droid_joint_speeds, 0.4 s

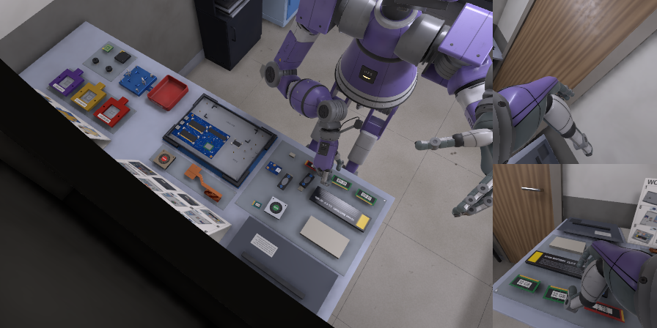R joints 28 20 -59 128 -4 -77 76, 328 78 62, 2 48 -88, 100 -1 2, 26, tips 16 18 107, 17 75 108, 6 43 74, -10 40 66. L joints 85 49 -13 128 42 -102 120, 486 247 577, 79 -56 -24, -56 -83 5, 96, tips 15 12 123, 21 -106 124, 4 -106 125, -13 -107 122. Torso joints 500. Base. Camera 848 133 1089, -35 -28 -90, -58 81 -3

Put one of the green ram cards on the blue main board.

[0.11, -0.78, -0.36, -0.64, -0.45, -0.34, -0.02, 0.72, 0.000, 0.000, 0.000, 0.000, 0.000, 0.000, 0.000, 0.000, 0.000, 0.000, 0.000, 0.000, 0.00, 0.00, 0.00, 0.00, 0.00, 0.00, 0.00, 0.00, 0.000, 0.000, 0.000, 0.000, 0.000, 0.000, 0.000, 0.000, 0.000, 0.000, 0.000, 0.000, 0.000, 0.000, 0.000, 0.000]
